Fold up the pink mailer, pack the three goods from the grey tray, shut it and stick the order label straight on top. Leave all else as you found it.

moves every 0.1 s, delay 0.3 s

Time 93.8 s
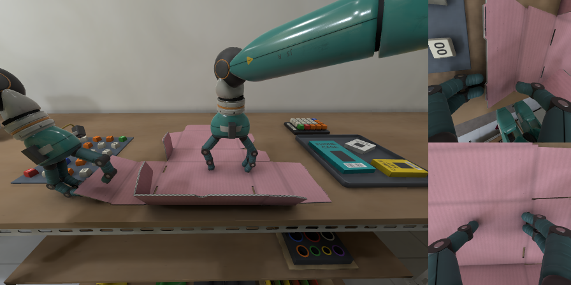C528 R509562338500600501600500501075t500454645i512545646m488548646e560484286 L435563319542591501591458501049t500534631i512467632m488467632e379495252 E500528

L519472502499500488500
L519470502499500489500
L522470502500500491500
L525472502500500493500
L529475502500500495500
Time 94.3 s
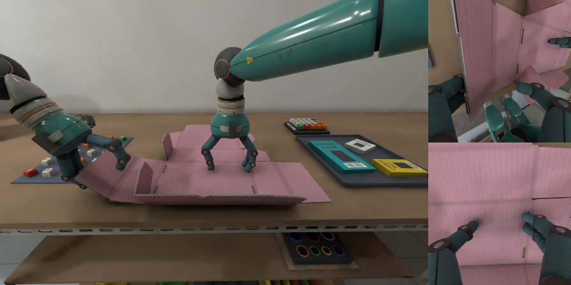C528 R509562338500600501600500501075t500454645i512545646m488548646e560484286 L446553319554584501584446501050t500534631i512466632m488466632e380496253 E500528

L532479502499500497500
L534484502499500498500i500502500m500501500
L534489502
L533495502m500501500
L530501502
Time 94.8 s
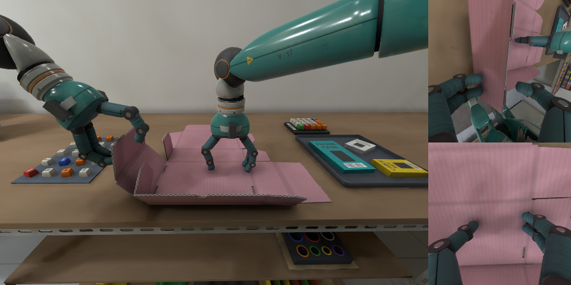C528 R509562338500600501600500501075t500454645i512545646m488548646e560484286 L461539319562578501578438501050t500534631i512466632m488466632e382493256 E500528

L528506502
L525510502
L517509502
hold
Lm500499501
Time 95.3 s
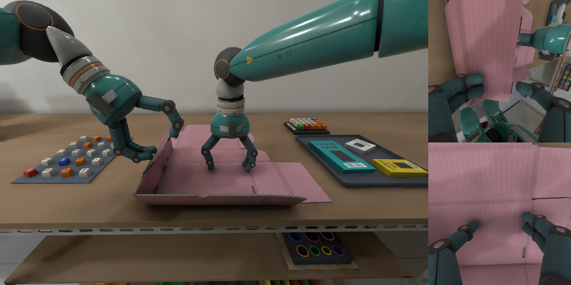C528 R509562338500600501600500501075t500454645i512545646m488548646e560484286 L476537319562578501578438501049t500534631i512468632m488467632e390495264 E500528

Li500499501
L499501502
L483499502
L462497501500500501500
L450497501i500499500
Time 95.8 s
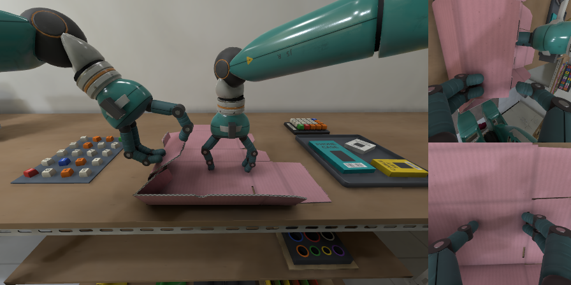C528 R509562338500600501600500501075t500454645i512545646m488548646e560484286 L480539319562578501578438501049t500534631i512468632m488468632e392496265 E500528

L449498501499501502500t500501501i500497503m500497503
L451497501499501504500t500505506i500494506m500495506
L454494502500500506500t500503505i500498503m500498503
L466485503500500510500t500505508i500494509m500494509
L481475505499500515500t500506508i500494508m500494508
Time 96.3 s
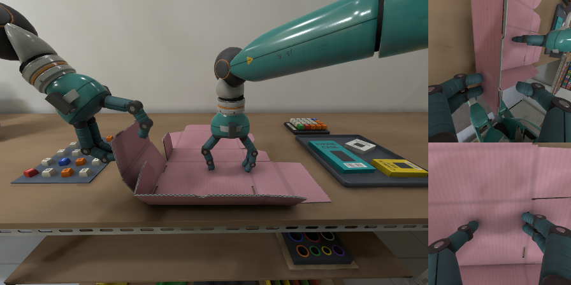C528 R509562338500600501600500501075t500454645i512545646m488548646e560484286 L458537318560580500580440500053t500535632i512465634m488465634e383492258 E500528

L498472507499500518500t500505507i500495507m500495507
L510476509499501518500t500501500i500501499m500501499
L518481510500501518500t500503502i500496502m500496502
L523484510500500517500
L534491508500500515500t500505503
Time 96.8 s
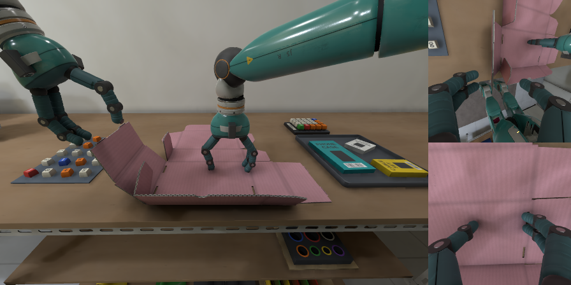C528 R509562338500600501600500501075t500454645i512545646m488548646e560484286 L447526320540592500592460501070t500544643i512457645m488457645e380481258 E500528

L545499506500500512500
L551505504500500510500
L552508503499500509500
L551513502499500509500
L547519502500500510500
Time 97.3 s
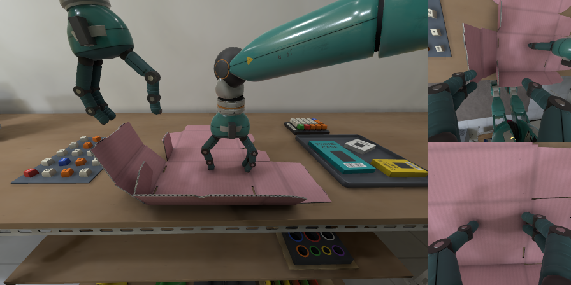C528 R509562338500600501600500501075t500454645i512545646m488548646e560484286 L464520323513599500599487501078t500548646i512453646m488453646e397474274 E500528

L534531502500500507500
L520543502
L508550501
L502552501
L500551501
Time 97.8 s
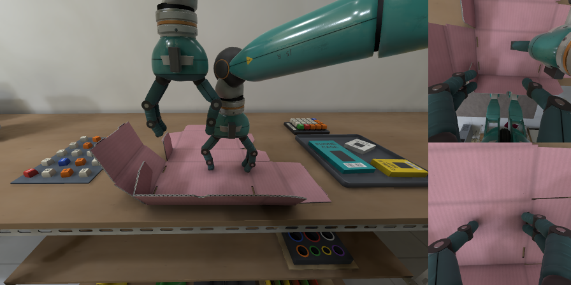C528 R509562338500600501600500501075t500454645i512545646m488548646e559484286 L486531324498600499600502501079t500548646i512453646m488453646e423475285 E500528

L500548502
L500537501
L500525501
L500514502
hold
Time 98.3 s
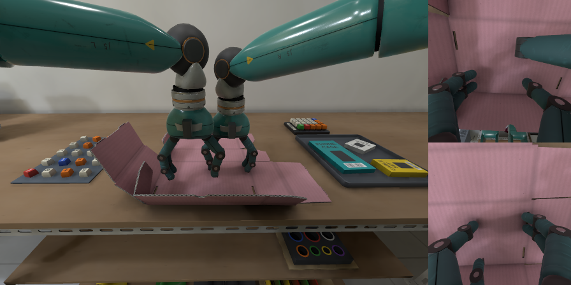C528 R509562338500600501600500501075t500454645i512545646m488548646e560484286 L487557324498600499600502501079t500548646i512453646m488453646e427489284 E500528

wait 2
L499503501
L500506501
L500509501500500500500
L500512501
L499514501i500501501
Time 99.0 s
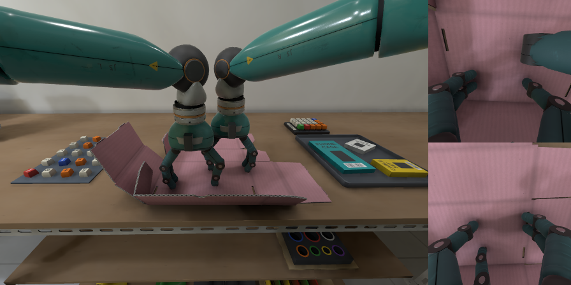C528 R509562338500600501600500501075t500454645i512545646m488548646e560484286 L487562324498600500600502501079t500548646i512453646m488453646e428492283 E500528

L499516501i500502501m500502501
R502518499
L498517501i500503501
Lm500503501
hold
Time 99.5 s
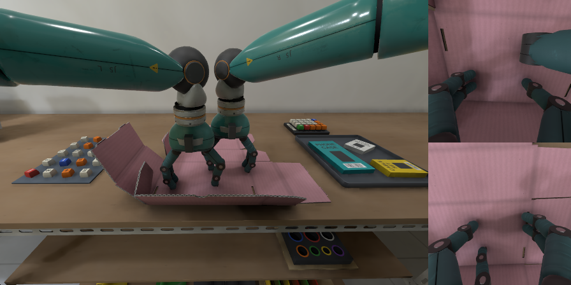C528 R509562339500600501600500501075t500454645i512545646m488548646e559485287 L488562324499600501600501501079t500547645i512451646m488451646e428493283 E500528

R502517499 Li500504501m500504501
Lt500502501
R500501503499500500500t500501501i500497499m500494500 L498516502i500505502m500504502
R505491501499501499500t500506501i500493499m500491500 Lm500505502
R510479497500503499500t500513499i500489498m500487499 L499515502
R517473494500508502500t500517498i500487498m500487498 L499514501
R521478492499514505500t500497498i500504500m500503499 L499514501i500503501m500503501
R516489495499511504500 Lt500496500i500504500m500504500
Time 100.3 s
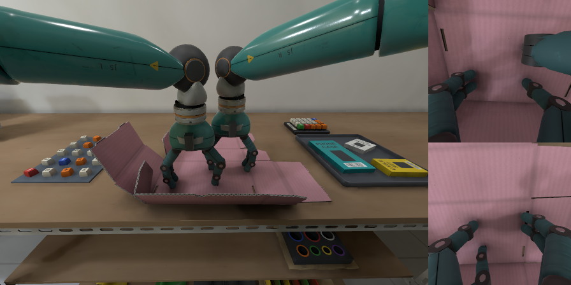C528 R510561338500600500600500501073t500454645i512544646m488545646e561483287 L488562324499600500600501501079t500548645i512451646m488452646e428492284 E500528

R507498498t500489500 L499515501t500491500i500507500m500507500
R500503500498501500500 L499516501t500487499i500511499m500510499
L498517501i500511500
R500504501499500500500 L498517501t500491500i500508500m500509500
R500504501 L498517500t500495501i500505501m500505501
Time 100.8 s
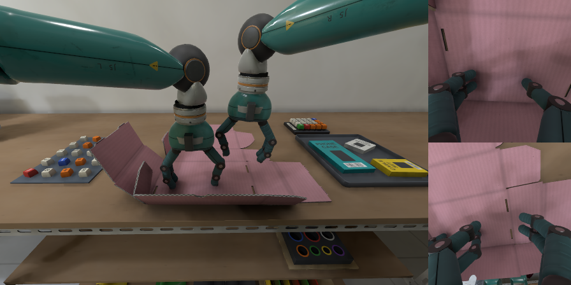C528 R517550334496600501599504486067t500458644i512542645m488541645e575477286 L488562324498600501600502501079t500547645i512452647m488452647e428492283 E500528

L498518500t500498501i500503501m500503501
Lt500499501i500502501m500502501
Lt500501501
R505497500499504501500 L498519500t500502501i500501501m500501501
R515490495499510504500
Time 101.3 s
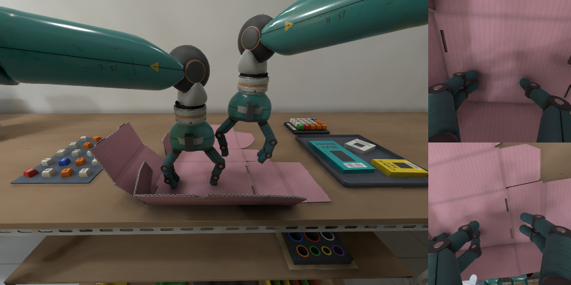C528 R517550334496600500599504485069t500456644i512543645m488543645e574477286 L488562324499600501600501501073t500544645i512454646m488454646e428492283 E500528

R522487491498515506500 L498518500
R523488487498517506500 Lt500503500i500500501m500500501
R518490486499518506500
R514493486499518506500
R511496487499517506500 L497517500
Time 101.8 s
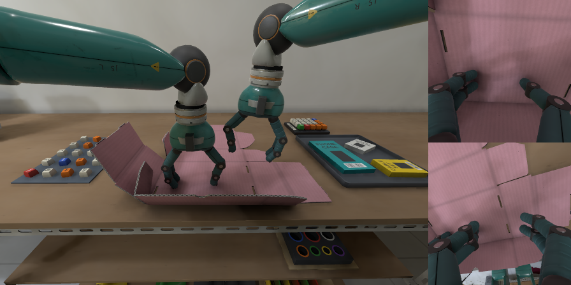C528 R522547333492600500597508475070t500456644i512543645m488543645e584475284 L488562324499600501600501501073t500544645i512454646m488454646e428492283 E500528

R509496487499517506500
R508497486499518505500
R507498486499518505500
R506498485499517506500
R506498484499517506500
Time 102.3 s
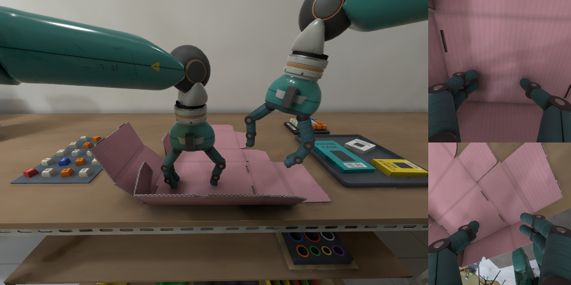C528 R530542323480598503580518443070t500456644i512543645m488543645e600473277 L488562324498600501600502501073t500544645i512454646m488454646e428492283 E500528

R506498484500518505500
R505499484500518505500
R505500485499517506500
R505500486499517506500e515496486
R505507488499515505500
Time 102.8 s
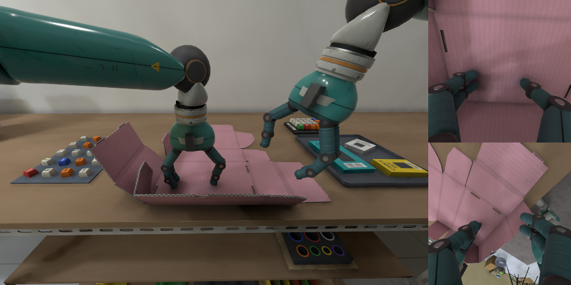C528 R534539314473596511555524420070t500456644i512543645m488543645e612472269 L488562324498600501600502501073t500544645i512454646m488454646e428492283 E500528

R503517492500511503500
R502529497499506502500
R501537503
R500535511
R500525519
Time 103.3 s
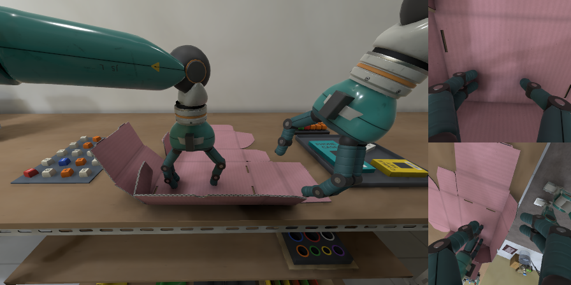C528 R536541307469593518529528408070t500456644i512543645m488543645e619472263 L488562324498600501600502501073t500544645i512454646m488454646e428492283 E500528

R501514526
R501506529
R498500530499501499500e486499513
R493497530497501499500e481498516
R488496529495500500500
